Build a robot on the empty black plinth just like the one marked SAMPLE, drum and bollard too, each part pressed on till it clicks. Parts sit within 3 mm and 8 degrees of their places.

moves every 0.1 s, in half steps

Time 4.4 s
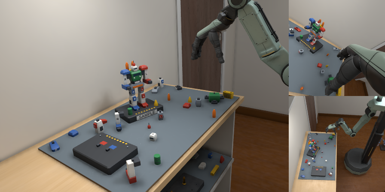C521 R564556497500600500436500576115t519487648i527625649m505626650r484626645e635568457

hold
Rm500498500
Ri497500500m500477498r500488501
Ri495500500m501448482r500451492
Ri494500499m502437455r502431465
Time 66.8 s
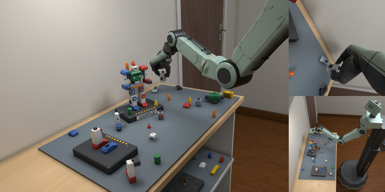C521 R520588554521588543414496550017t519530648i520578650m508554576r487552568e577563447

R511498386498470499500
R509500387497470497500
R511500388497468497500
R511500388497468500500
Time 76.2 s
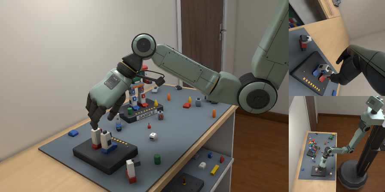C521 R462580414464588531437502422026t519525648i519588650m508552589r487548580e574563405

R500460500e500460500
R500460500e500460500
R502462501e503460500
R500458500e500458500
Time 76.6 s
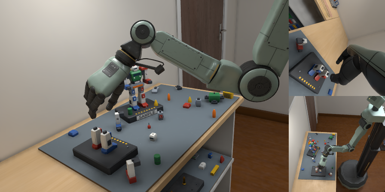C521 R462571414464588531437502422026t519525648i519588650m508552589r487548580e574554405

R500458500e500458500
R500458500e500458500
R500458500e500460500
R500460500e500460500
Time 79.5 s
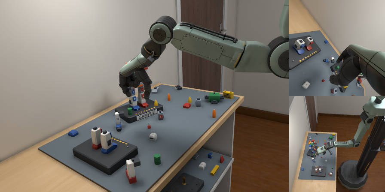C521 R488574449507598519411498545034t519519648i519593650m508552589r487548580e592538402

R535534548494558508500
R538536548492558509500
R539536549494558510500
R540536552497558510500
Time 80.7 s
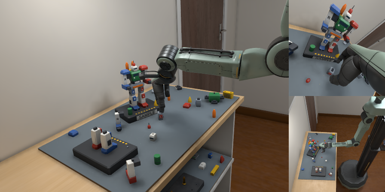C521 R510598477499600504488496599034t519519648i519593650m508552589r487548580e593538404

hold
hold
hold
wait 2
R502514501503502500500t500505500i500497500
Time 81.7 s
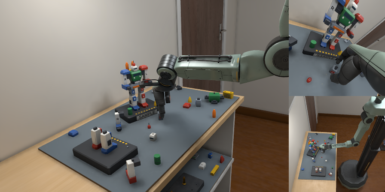C521 R510607478500600505490495599026t519525648i519588650m508552589r487548580e592538404

R500518500t500503500i500496500
Rt500503500i500496500
Rt500503500i500496500
Rt500503500i500496500
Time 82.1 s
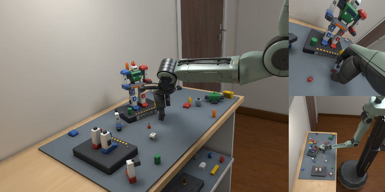C521 R510609478500600505490495599020t520529648i520584650m508552589r487548580e592538405

Rt500503500i501496500
Rt500504500i501496500
Rt500504500i500496500
Rt500504500i500497500
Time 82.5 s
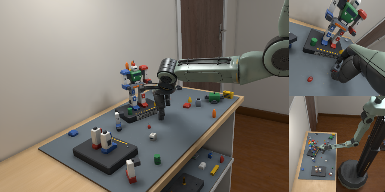C521 R510609478500600505490495599014t520533649i521579650m508552589r487548580e592538405

Rt500504500i500496500
R500502500i500496500
R500504500i500498499
Rt501510497i502491497m500500497r500500497
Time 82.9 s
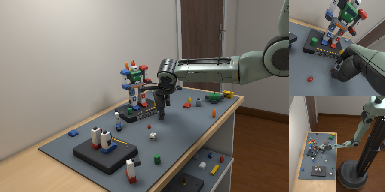C521 R510609478500600505490495599010t520535649i521577650m508552589r487548580e592538405

Rt502517495i503484495m500499496r500500496
Rt502519494i503482494m500500496
Rm500500496r500500497
R500498500m500500496r500500497
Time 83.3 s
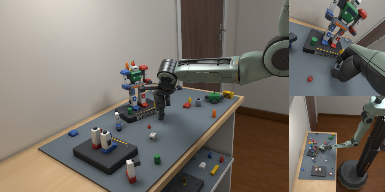C521 R510609478500600505490495599008t520537648i521576649m508552584r487549575e592538405

R498488499500498500500m500500496r500500497
R494476495500492500500m500500496r500501497
R478464479500476500500m500500496r500501497
R461456462500460500500
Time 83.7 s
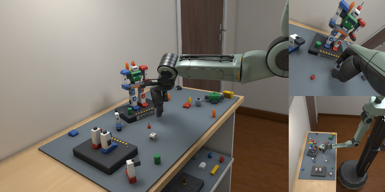C521 R506603474499600505477495597008t520537648i521576649m508552578r487549571e594538403

R451458453500448500500m500501497r500501497
R445466451500440500500
R446474452500438500500
R452478454497438500500m500501499r499502499
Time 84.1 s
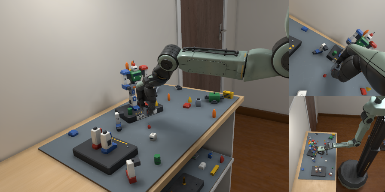C521 R496597465498600505442495581008t520537648i521576649m508553576r487550568e596538402

R455480457497438500500
R457480461499438502500
R456480462499438502500
R456478462499438502500
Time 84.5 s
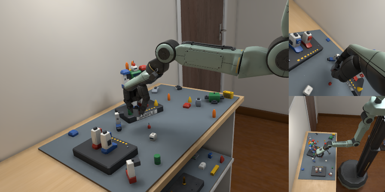C521 R487592455497600504411495546009t520537648i521576649m508554575r486552568e594538403

R456480460497436500500
R454480458497434500500
R453478460497434500500
R453478460497434500500
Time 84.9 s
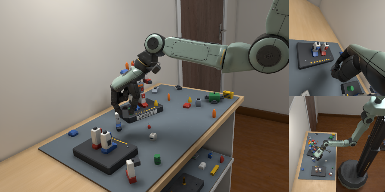C521 R477588446496600502400496497009t520537648i521576649m508554575r486552568e584536409

R451478456497434500500
R448476453497434500500
R446474452497436500500
R443474449497438500500
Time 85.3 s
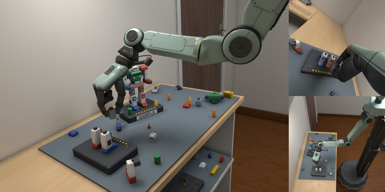C521 R465582435496600499414496450009t520537648i521576649m508554575r486552568e568530416

R442478448498446499500
R443484449498458499500
R456498460497474500500
R471512473497488500500
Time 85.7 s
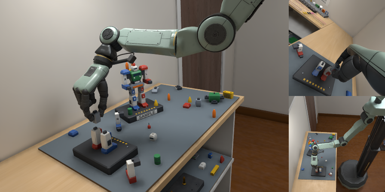C521 R453580424497600497435496424009t520537648i521576649m508554575r486552568e551521420

R486518486
R495512496
hold
hold
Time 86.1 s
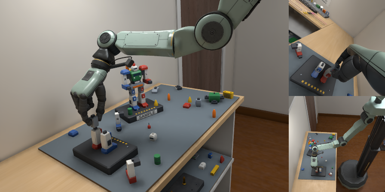C521 R452582422497600497435496424009t520537648i521576649m508554575r486552568e549519420

hold
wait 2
R502502501500502500500
hold
R502504501
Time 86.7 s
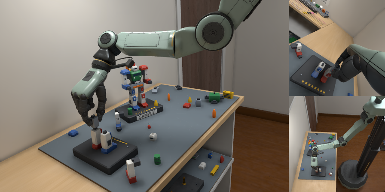C521 R452583423497600497435496424009t520537648i521576649m508554575r486552568e550520419

R500504500
R500506500
R500508500
R500510500
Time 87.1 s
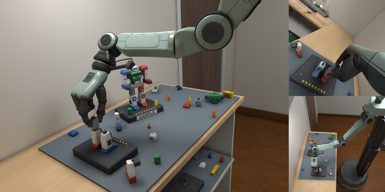C521 R452584423497600497435496424009t520537648i521576649m508554575r486552568e549520420

R500512500
R500508500
hold
hold
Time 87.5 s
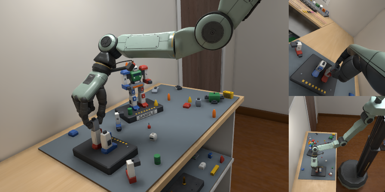C521 R452586423497600497435495424009t520537648i521576649m508554575r486552568e549519420

R500510500t503521493i503480493
R502518501t503522493i503479493
R503522500
R501526498
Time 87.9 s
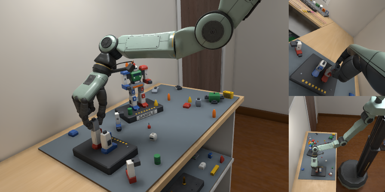C521 R452586423496600497435495424008t520538648i521576649m508554575r486552568e549519420

hold
R503522500
R503514500
R503504500
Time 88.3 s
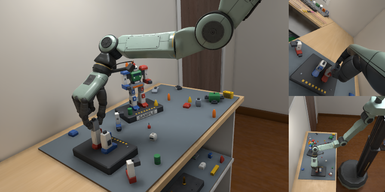C521 R452586423496600497435495424008t520538648i521576649m508554575r486552568e549519420

R501500498
R500494500500500500500
hold
hold
R500494500t501517495i503484495
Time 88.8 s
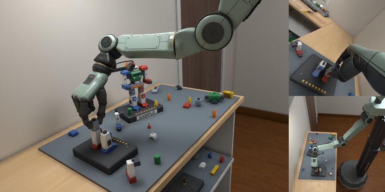C521 R452586423497600497435495424008t520537648i521576649m508554575r486552568e550520420

Rt500506499i501494499
R500492500t500499500i500501500
R502490501
R502484501
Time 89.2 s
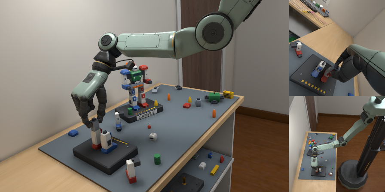C521 R452584423496600497435495424012t520535649i521578650m508554575r486552568e550520419

R504478501500502500500t500500499i499500500
R517458511498504499500t500497500i499502500
R535444527497508497500t500492500i499507499m500499504r500498503
R560464546497514495500i499507500m500498508r501497507
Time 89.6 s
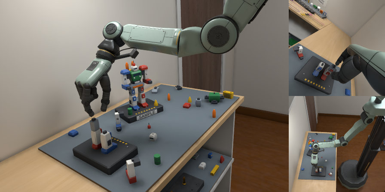C521 R456576426497600496432495427016t520532648i520581649m508554576r486552568e554522420

R580496560494520492500i500504500m500498509r501497508
R588514567491524492500m499500507r500499507
R585520567491526492500m499501506r500500505
R583522566491528492500t500499501m500500503r500500503
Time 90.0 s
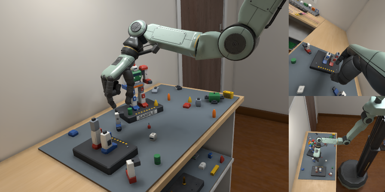C521 R476577441500600490418494442022t520528648i520585650m508552588r486549579e567529421

R583520566489530491500m500500503
R583520566489532491500
R583520566488532492500
R582518564488534492500
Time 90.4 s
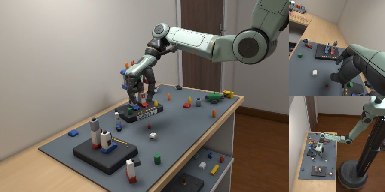C521 R494581456502598481407495465022t520527649i520585650m508552590r487549579e579533422

R581518566488534492500
R582520564487534494500
R582520564487534497500
R583520563488532498500
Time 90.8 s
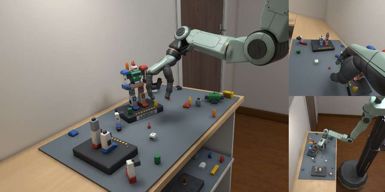C521 R512585470498595470401495491022t520527649i520585650m508552590r487549579e588534422

R583518566488532498500
R585520564488532498500
R585520564487530500500
R586520565487530500500
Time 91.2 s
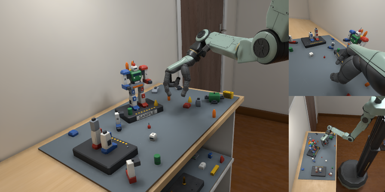C521 R528588482490593463401495513022t520527649i520585650m508552590r487549579e595535424

R585520567490528499500
R588520567492524501500
R586520565492522501500
R577524558494516500500
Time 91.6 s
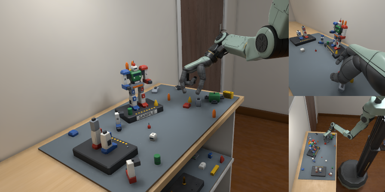C521 R547592497481589458406495532022t520527649i520585650m508552590r487549579e600533431

R564526549497510500500
R545526536498506499500
R527524523
R514518512
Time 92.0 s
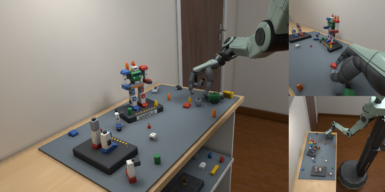C521 R557598506478588457407495538022t520527649i520585650m508552590r487549579e603530439

R505510504
hold
hold
hold
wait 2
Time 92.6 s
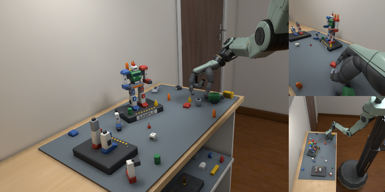C521 R558599506479588458407496537022t520527649i520585650m508552590r487549579e603530440

R497514497
R494530495500498500500
R495538496
R497538497
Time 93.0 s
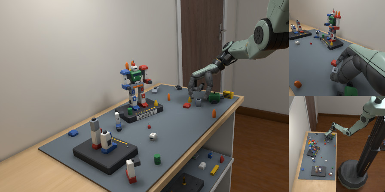C521 R557604505479588457407496536022t520527649i520585650m508552590r487549579e603529442

R498530499501500498500
R500518500
hold
R501502498
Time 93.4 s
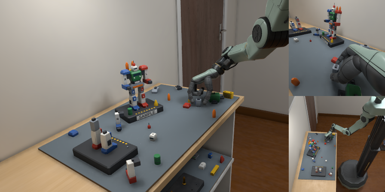C521 R557609505480588458407496536022t520527649i520585650m508552590r487549579e603528444

hold
hold
Rt499503500i499500501
Rt500506500i500497501
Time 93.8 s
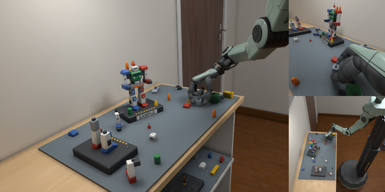C521 R557609505480588458407496536021t520529649i520586650m508552590r487549579e603528444

Rt500506500i500496500
Rt500506500i501493500
Rt500505500i501494500
Rt499505500i500494500
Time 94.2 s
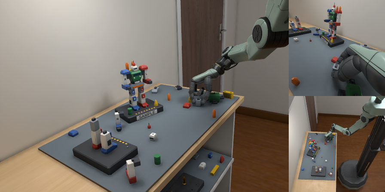C521 R557609505480588458407496536010t520536649i521579651m508552590r487549579e603528444

Rt500505500i500494500
Rt500504499i500495499
Rt501512496i502488496m500500497r500500497
Rt502519493i503481493m500499496
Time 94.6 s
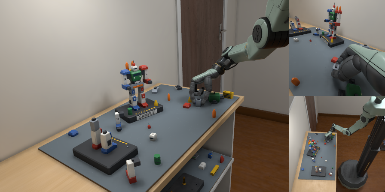C521 R557609505480588458407496536008t519537649i521576650m508552588r487549578e603528444

Rt502521493i503480493m500500496r500500496
R500502500m500500496r500500497
Rm500500496r500500497
Rm500500496r500500497
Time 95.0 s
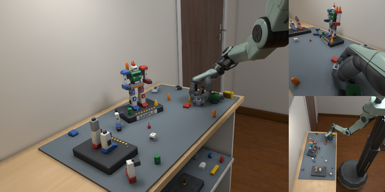C521 R557610505480588458407496536007t519538649i521576650m508552583r487549573e603528444

Rm500500496r500501497
Rm500500496r500501497
hold
R499500502m500501497r500501497
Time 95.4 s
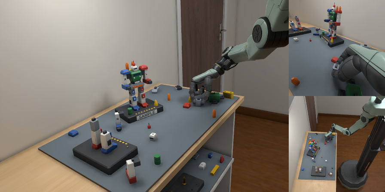C521 R557610505480588458407496536007t519538649i521576650m508552578r487550570e603528444

R497490500
R491478498500504500500
R468466491500512500500m500501499r500501499
R445460485500518500500
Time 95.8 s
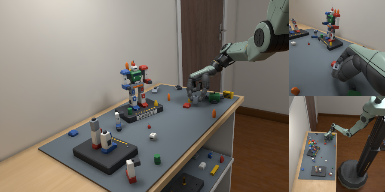C521 R552604504478589459409496542008t519538649i521576650m508554576r486551568e602530439

R427464475500526500500
R415472470499534502500
R412480465499540502500
R413482460502542501500
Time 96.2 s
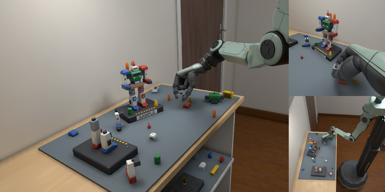C521 R533598497468589466424497564008t519538649i521576650m508554576r486551567e599536421

R420482458502542501500
R428482458502540501500
R437486460500538503500
R445488463500534503500
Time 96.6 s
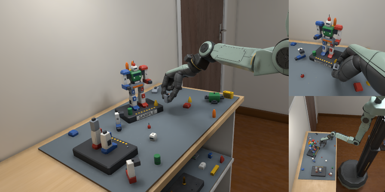C521 R518595489460589477446497584008t519538649i521576650m508554576r486551567e601539405

R450490466502530501500
R455490467500528500500
R458490467500528500500
R460490466500528503500
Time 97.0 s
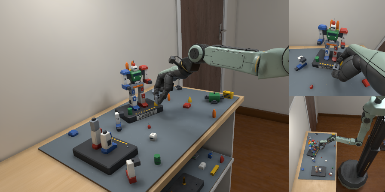C521 R508592481456589487465497594008t519538649i521576650m508554576r486551567e604539398

R460490466500526503500
R462490465500526500500
R462490465500526500500
R460490464499526502500
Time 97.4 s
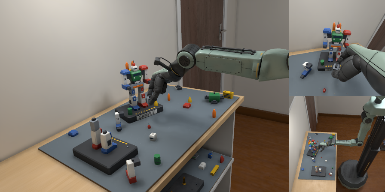C521 R500590475454589496483496598008t519538649i521576650m508554576r486551567e605539397

R460490461499526502500
R458490457498530499500
R453488450498532499500
R449486443500536500500
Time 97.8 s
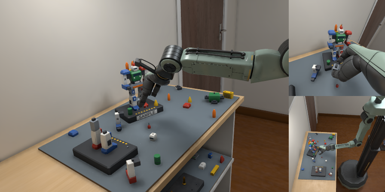C521 R490587464454588508509496600008t519538649i521576650m508554576r486551567e600539400

R445486435498538499500
R442484427497540500500
R441484421497540500500
R443484415498540499500
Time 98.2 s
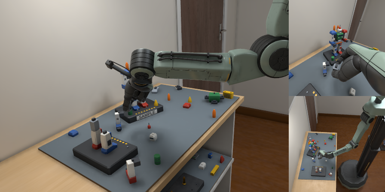C521 R479584450457588520536496593008t519538649i521576650m508554576r486551567e582536400

R446484412497536497500
R447482408497534497500
R451482406497532497500
R457486408497526497500
